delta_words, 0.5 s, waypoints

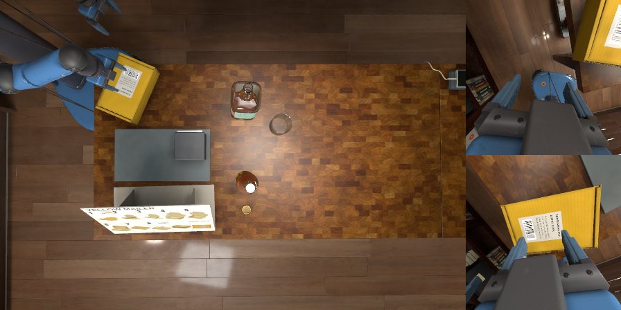R -417 1030 300, 18 98 2, -39 9 -92, 72. L -456 1054 530, 18 98 -9, -44 0 -90, 88. Base. Camera 1175, 1 100 2, 100 -1 0

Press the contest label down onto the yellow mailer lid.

R left 77 up 42 near 90 tipnear 4 cw 1 tipright 12 open 22 L left 1 up 1 near 1 tipaway 0 open 5 B500500500
